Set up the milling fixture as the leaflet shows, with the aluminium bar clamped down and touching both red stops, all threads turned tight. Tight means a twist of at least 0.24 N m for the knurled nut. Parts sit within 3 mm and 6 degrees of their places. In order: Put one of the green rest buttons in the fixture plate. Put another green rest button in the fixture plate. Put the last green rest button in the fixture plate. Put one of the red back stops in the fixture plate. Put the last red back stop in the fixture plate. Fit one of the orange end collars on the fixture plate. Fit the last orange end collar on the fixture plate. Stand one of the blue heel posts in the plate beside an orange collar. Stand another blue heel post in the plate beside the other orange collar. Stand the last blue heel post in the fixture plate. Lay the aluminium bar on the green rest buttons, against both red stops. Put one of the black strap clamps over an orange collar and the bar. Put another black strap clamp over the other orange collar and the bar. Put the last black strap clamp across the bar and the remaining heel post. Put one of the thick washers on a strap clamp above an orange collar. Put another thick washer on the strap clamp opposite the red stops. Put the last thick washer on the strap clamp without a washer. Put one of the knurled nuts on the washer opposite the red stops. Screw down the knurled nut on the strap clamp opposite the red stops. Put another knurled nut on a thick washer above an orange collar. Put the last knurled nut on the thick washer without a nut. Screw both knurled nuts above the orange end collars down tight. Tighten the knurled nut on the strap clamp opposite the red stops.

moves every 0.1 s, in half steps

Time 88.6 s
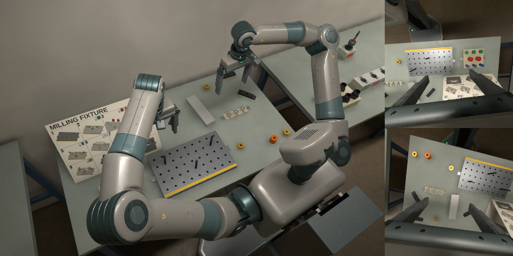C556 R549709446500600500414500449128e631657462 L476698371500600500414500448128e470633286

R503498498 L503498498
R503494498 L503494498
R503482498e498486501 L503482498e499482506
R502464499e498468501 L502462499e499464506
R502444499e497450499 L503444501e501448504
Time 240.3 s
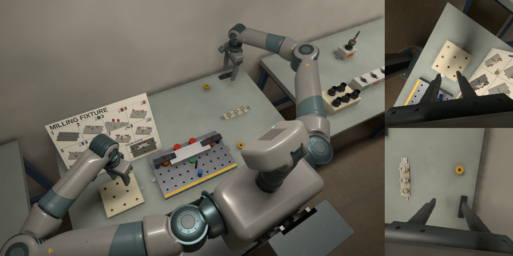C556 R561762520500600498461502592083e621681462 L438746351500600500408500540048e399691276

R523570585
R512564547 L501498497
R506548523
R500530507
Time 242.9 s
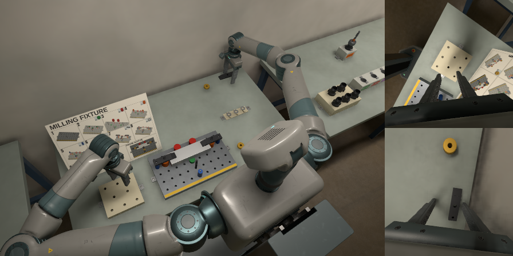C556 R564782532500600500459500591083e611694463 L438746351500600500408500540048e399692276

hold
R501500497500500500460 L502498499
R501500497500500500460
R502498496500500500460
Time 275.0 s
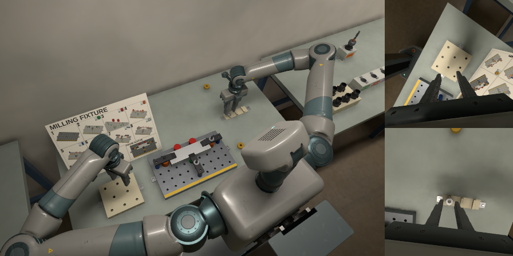C556 R559774461500600500590500544035e638675458 L438746351500600500408500540048e399692277

hold
R502510499
R503522501
R503530501
R503530501
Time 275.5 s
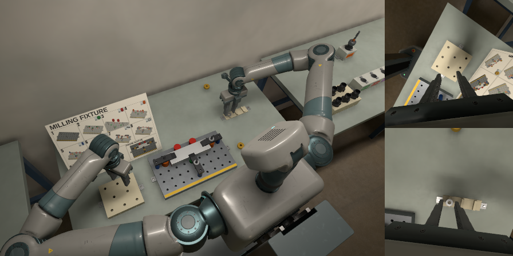C556 R559776461500600500590500544035e637677458 L438746351500600500408500540048e399692277

R502522499
hold
R501504497
hold
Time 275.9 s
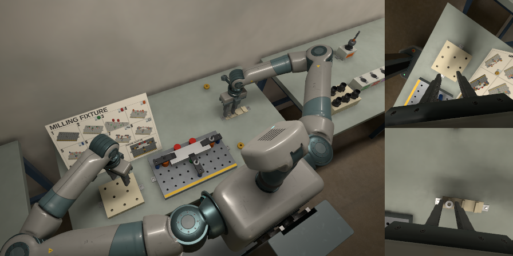C556 R559779461500600500590500544035e637678458 L438746351500600500408500540048e399692277

R502500499500500500464
hold
hold
hold
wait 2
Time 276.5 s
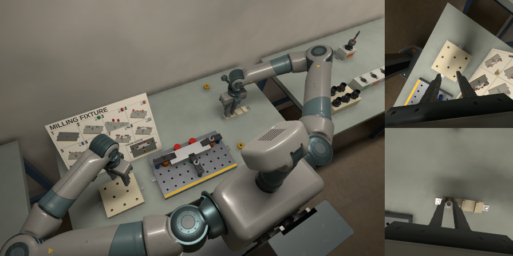C556 R559779461501600500590500544025e637678458 L438746351500600500408500540048e399692277

R501484497
R501464497501498502500
R496428493501494502500
R490398485500486500500e502450492
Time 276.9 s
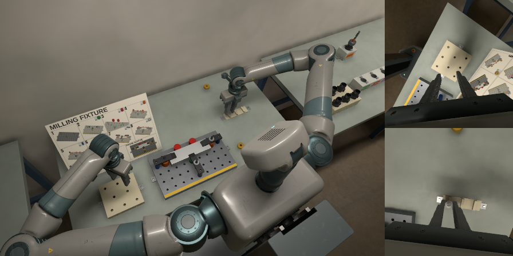C556 R558773461500600501589500546025e638676458 L438746351500600500408500540048e399692277

R469376468500474500500e481434493
R448372448499460498500e457426497
R423390424499448498500
R406416406499440498500
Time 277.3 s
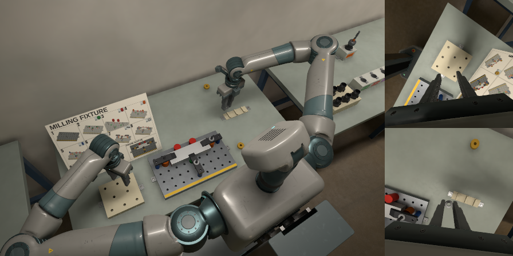C556 R549754452500600501576500565025e633665457 L438746351500600500408500540048e399692277

R393450394499432498500
R385474387498428501500e361472509
R383488383498424501500e351482504
R382494382498422501500e344488496
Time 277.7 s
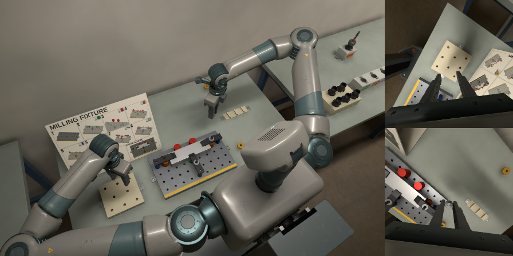C556 R530749435501600501544499590025e612659458 L438746351500600500408500540048e399692277

R382498382498420501500e341496489
R382498382498420501500e340500480
R383500383499422503500e343506470
R383500383499426503500e345510462
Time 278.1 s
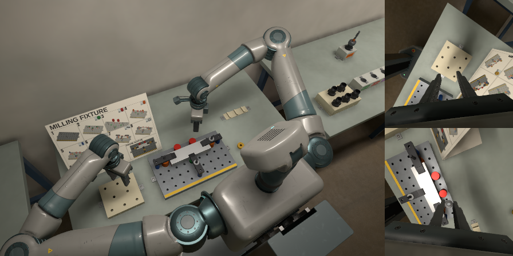C556 R511749416501600501501499600025e585658456 L438746351500600500408500540048e399692277

R383500383499430503500e348512453
R383498383498436501500e348514443
R384500385498444501500e356516435
R388504387498452501500
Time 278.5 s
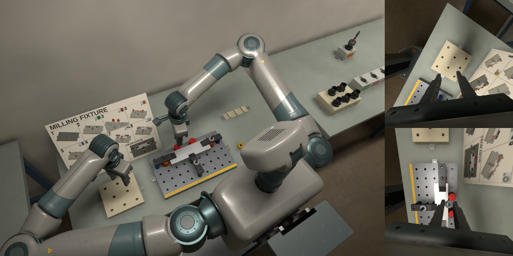C556 R491749397501600500466500594025e560660447 L438746351500600500408500540048e399692277

R404510403499468503500
R423514421499482503500
R453520452
R479524476
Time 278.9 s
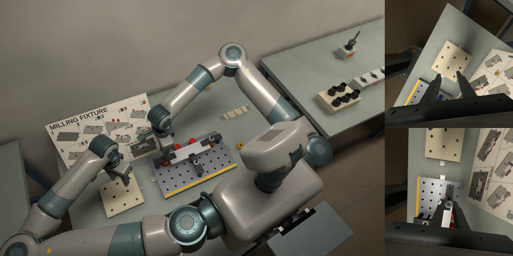C556 R478752385501600500456500590025e543663437 L438746351500600500408500540048e399692277

R496522493
R502514499
hold
hold
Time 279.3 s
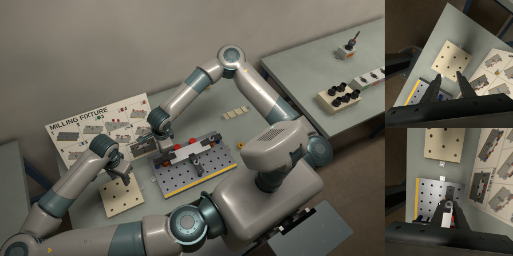C556 R478754385500600500456500590025e542665437 L438746351500600500408500540048e399692277

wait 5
R504498499
hold
hold
hold
R503502501
R502508499
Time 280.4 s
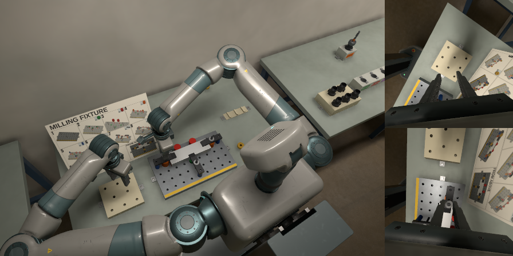C556 R478754385500600500456500590025e542665437 L438746351500600500408500540048e399692277

R502512499
R502516499
R503520501
R504526499
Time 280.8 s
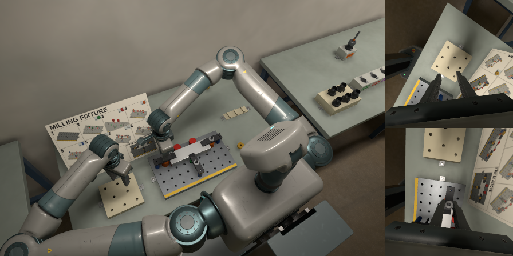C556 R478757385500600500456500590025e541667437 L438746351500600500408500540048e399692277

R504528499
R503528498
R502520499
R502512499
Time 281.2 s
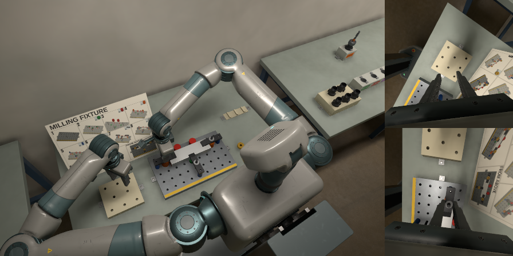C556 R478762385500600500456500590025e540670437 L438746351500600500408500540048e399692277

hold
hold
R503500501500500500511
hold
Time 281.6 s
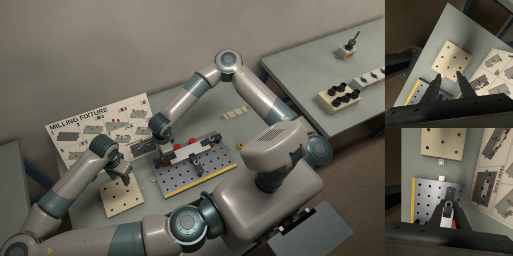C556 R478762385500600500456500590036e540670437 L438746351500600500408500540048e399692277

R502496499
R503482498
R504466499
R509448513
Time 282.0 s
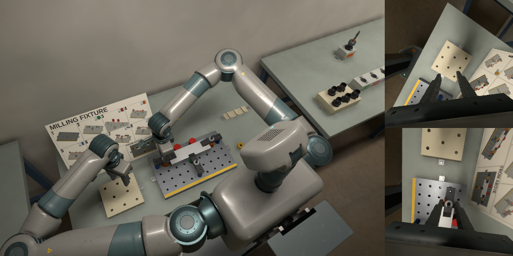C556 R478761385500600500456500590036e541669437 L438746351500600500408500540048e399692277

R517438532500498500500
R532442570500496500500
R547454606500494500503e586476553
R557470632500490500500e603490564
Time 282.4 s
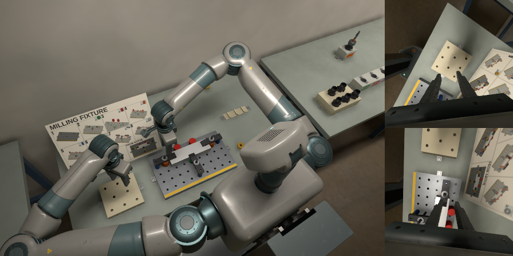C556 R482752394500600500454500589039e549664442 L438746351500600500408500540048e399692277

R563482648500488500500e610500564
R564492652500484500500e613512561
R565496654500482500503e611516554
R566498656500480500500
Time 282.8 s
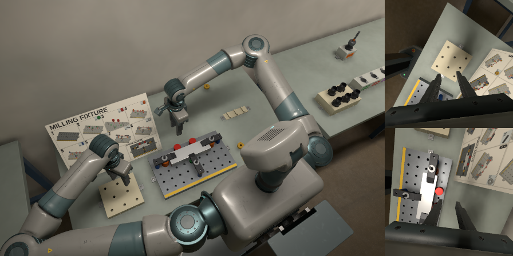C556 R492750418500600500447500585042e568665452 L438746351500600500408500540048e399692277

R566498656502480499503
R567500655502478499500
R566500656502478499500
R566498656502478499500
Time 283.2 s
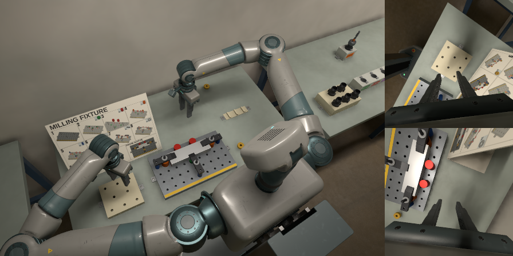C556 R502750444500600500437500578045e585668458 L438746351500600500408500540048e399692276

R566498656500478500504e572520517
R566498653501476502500e564514513
R567498655501476502500e555520511
R566500653503478501500e542520508
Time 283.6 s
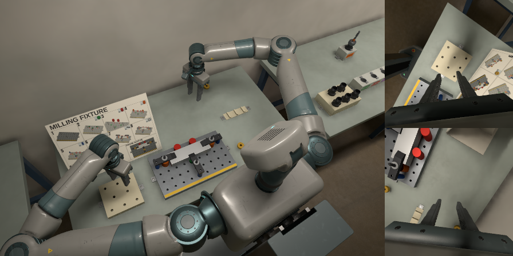C556 R512750469500600499427500569049e597671461 L438746351500600500408500540048e399692276

R566502656502480499500
R565512654502482499500
R562528651503482501500
R557558635503484501500
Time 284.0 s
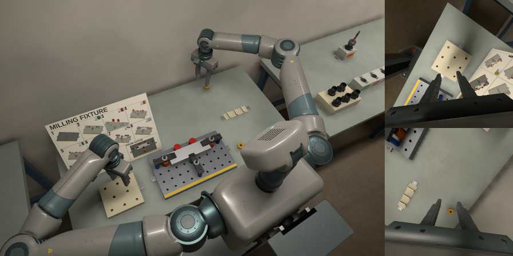C556 R523752494500600499420501560049e601676462 L438746351500600500408500540048e399692276

R550582614503486501500
R535596580
R521594549
R510576522
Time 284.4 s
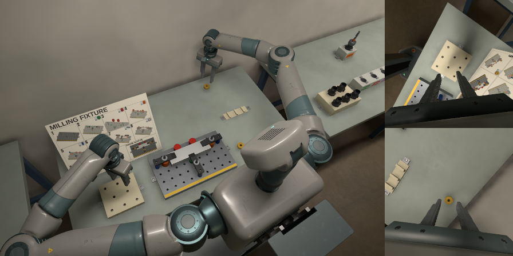C556 R530766510500600499417501555049e600685463 L438746351500600500408500540048e399692276

R504554507
R502532499
hold
R501506497
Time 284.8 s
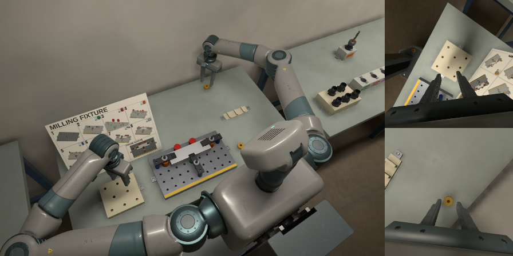C556 R530773511500600500417500555049e599689463 L438746351500600500408500540048e399692276

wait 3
R502498499
R502500499
R503508501
R504520499
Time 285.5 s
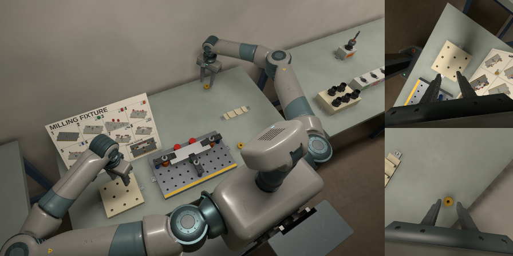C556 R530774511500600500417500555049e599690463 L438746351500600500408500540048e399692276

R504532499
R503540498
R502538499
R502530499
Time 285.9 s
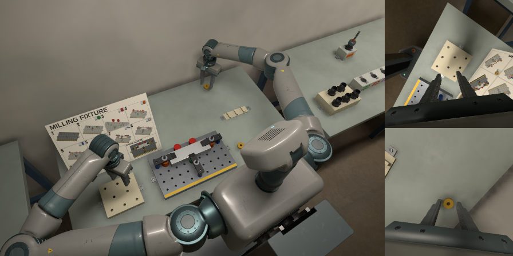C556 R530780511500600500417500555049e598693463 L438746351500600500408500540048e399692276

R502516499
hold
R503502498
hold
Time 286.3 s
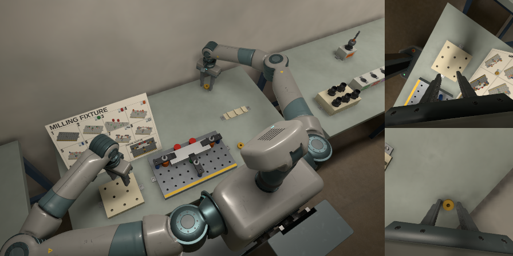C556 R530782511500600500417500555049e598694463 L438746351500600500408500540048e399692276

R502500499500500500460
R502498499500500500460
R502498499500500500462
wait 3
R502484499
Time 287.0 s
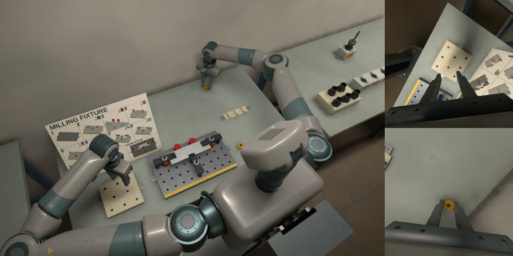C556 R530782511500600500417500555033e598695463 L438746351500600500408500540048e399692276

R502466496500498500500
R500430493500494500500e506460501
R502398484500486500500e512438499
R498372465500470500500e519426499
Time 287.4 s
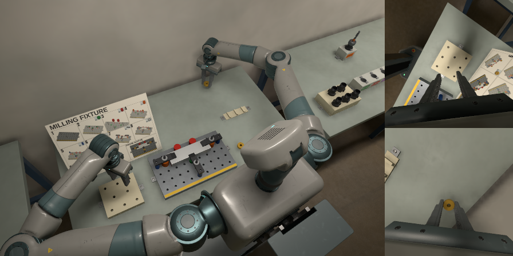C556 R530774510500600500415500553033e599689463 L438746351500600500408500540048e399691276

R497364442500454500500
R493374411500438500500
R489396382497426499500
R487430359497416499500
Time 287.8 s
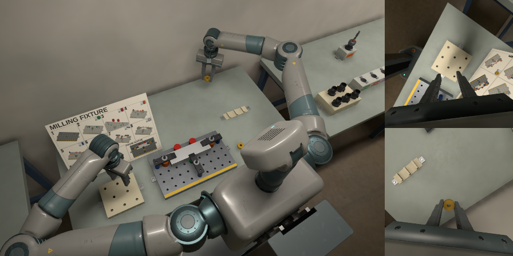C556 R529753498500600501403499525033e606677462 L438746351500600500408500540048e399692276

R484458347497410499500
R484478340499404498500
R484490335497400499500e499488498
R484496333497396499500e487492499
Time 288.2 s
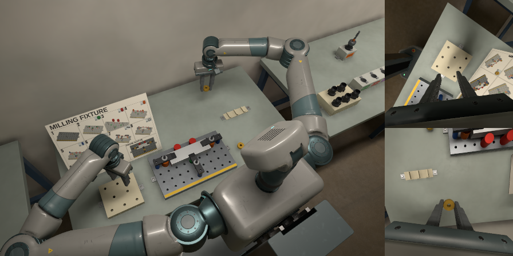C556 R526748477500600501402500481033e610673462 L438746351500600500408500540048e399692276

R484498333497392499500e477490498
R484500333497392499500
R482500334497392499500
R482500334497394499500
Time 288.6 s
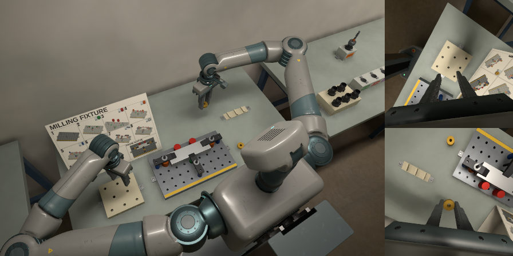C556 R522748447500600501435500424033e606672461 L438746351500600500408500540048e399692276

R482500334497396499500
R482498334500400500500e415496492
R482498334498406501500e403490485
R482498334498412501500
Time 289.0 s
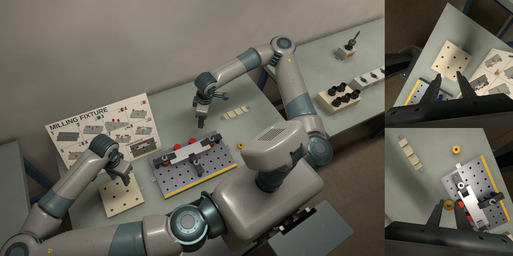C556 R519748420500600501487501401033e593671460 L438746351500600500408500540048e399692277

R484500335497420499500
R486502339497430499500
R486504346499444498500
R489510365497464499500
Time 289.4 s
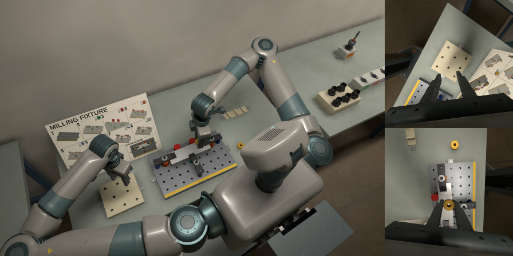C556 R516749394500600501528501404033e573670455 L438746351500600500408500540048e399692277

R491516393498480501500e406502460
R496522433e442510474
R499526467498498501500
R502520489
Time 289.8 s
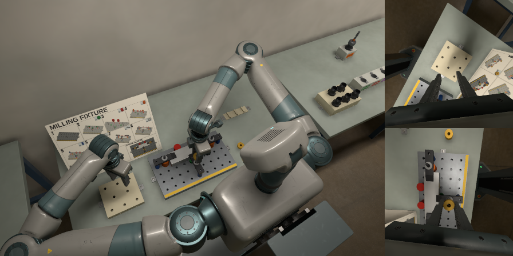C556 R514752381500600500536500407033e560671450 L438746351500600500408500540048e399692277

R503512498
hold
R503500498
hold
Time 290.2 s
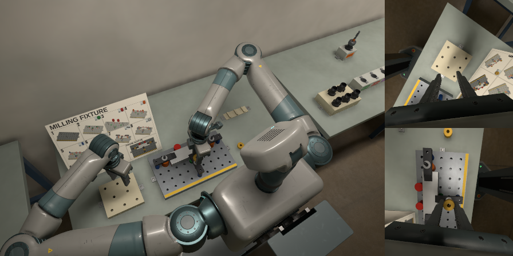C556 R514754380500600500536500407033e560672450 L438746351500600500408500540048e399692277

hold
hold
R503504501
R503510501
R502514499
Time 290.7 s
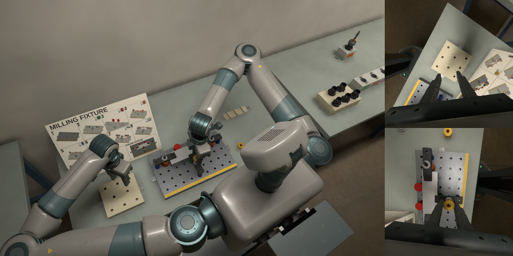C556 R514754380500600500536500407033e560673450 L438746351500600500408500540048e399692277

R502516499
R502520499
R503522498
R503520498
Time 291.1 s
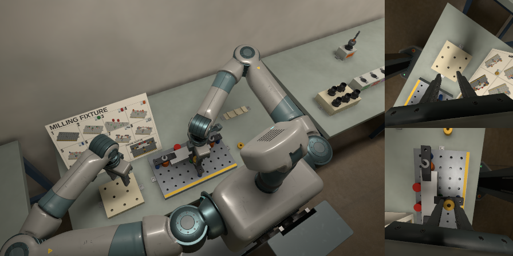C556 R514758380500600500536500407033e559676450 L438746351500600500408500540048e399692277

R503512501
hold
R503500501
hold
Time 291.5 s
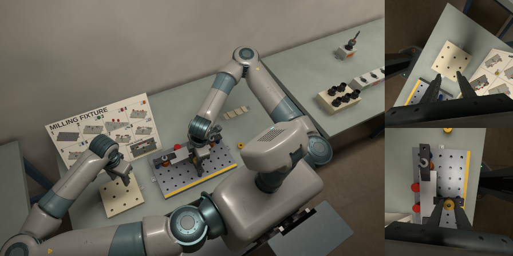C556 R514759380500600500536500407033e559677451 L438746351500600500408500540048e399692277

hold
R503500501500546500500
R503500501500592500500
R503500501500632500500e498496497
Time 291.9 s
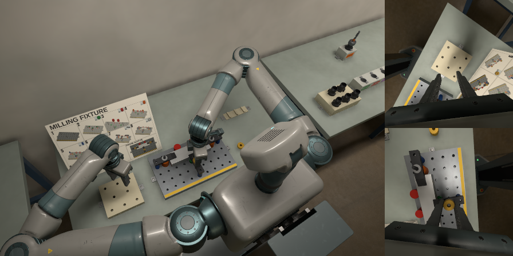C556 R514759380500600500508500400033e559677451 L438746351500600500408500540048e399692277

R503500501500644500500
R503500501502648499500
R503500501500648500500
R503500501500648500500e498498497
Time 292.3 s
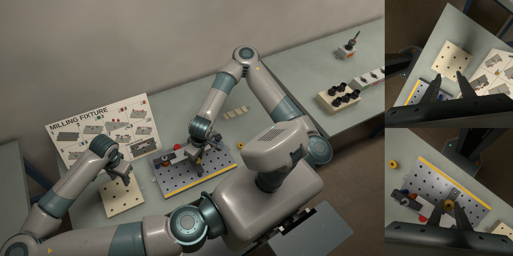C556 R514759380500600500432500427033e559676450 L438746351500600500408500540048e399692277

R503500501500648500500
R502500499500648500500
R502500499500648500500e498496497
R502500499500648500500
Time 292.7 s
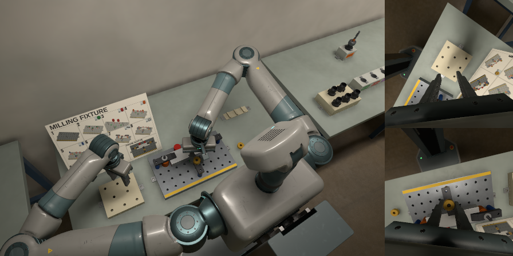C556 R514759380500600500400500501033e559676450 L438746351500600500408500540048e399692277

R502500499500648500500
R502500499500648500500
R502500499500648500500e499496498
R502500499500648500500
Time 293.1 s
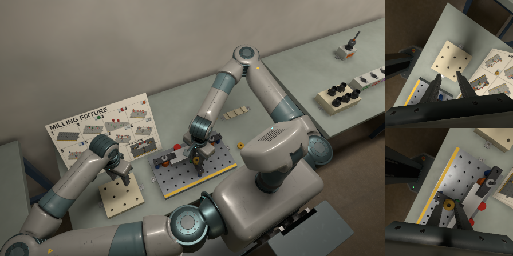C556 R514759380500600500434500575033e559675450 L438746351500600500408500540048e399692277

R502500499500648500500
R502500499500648500500e500492500
R502500499500648500500
R500500500500648500500
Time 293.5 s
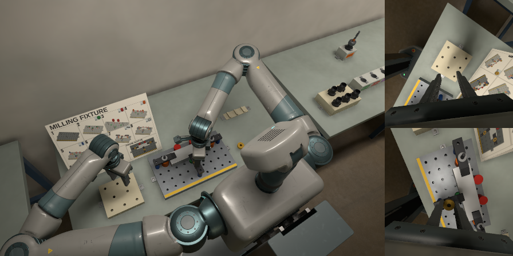C556 R514759380500600500511500599033e559674450 L438746351500600500408500540048e399692277

R500500500500648500500
R500500500500648500500e500496500
R500498500500648500500
R501498502501648502500
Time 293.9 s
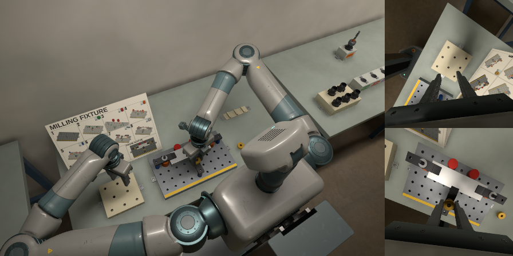C556 R514760380500600500581500559033e558673450 L438746351500600500408500540048e399691277

R501500502500642500510
R501500502500602500507
R503500501500558500500
hold
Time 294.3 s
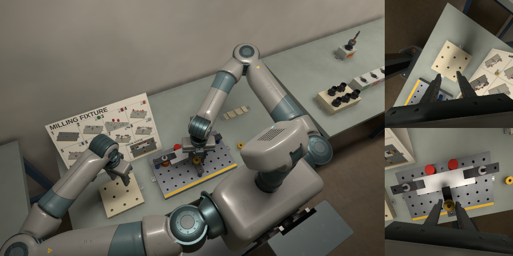C556 R514760380500600499600500508040e559673450 L438746351500600500408500540048e399691277

R503498498502498499500
R503498498500456500500e498494497
R502498499500410500500
R503498501500376500500
